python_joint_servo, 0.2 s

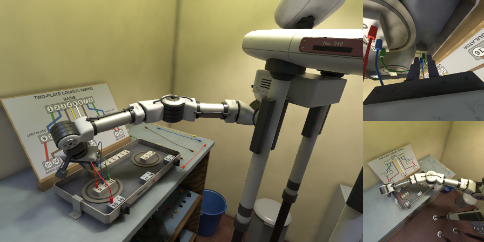R joints -56 91 -101 44 72 -107 129, 497 607 84, 48 -31 -82, 54 84 0, 19. Torso joints 673. Base. Camera -227 710 539, 77 -53 -35, -54 -84 9
arm.servo_j([-0.977, 1.589, -1.759, 0.768, 1.257, -1.863, 2.256])
arm.gripper.move(0.019)
torso.move(0.673)
base.move(0.000, 0.000, 0.000)

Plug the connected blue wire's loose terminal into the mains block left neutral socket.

arm.servo_j([-0.952, 1.573, -1.761, 0.793, 1.247, -1.849, 2.265])
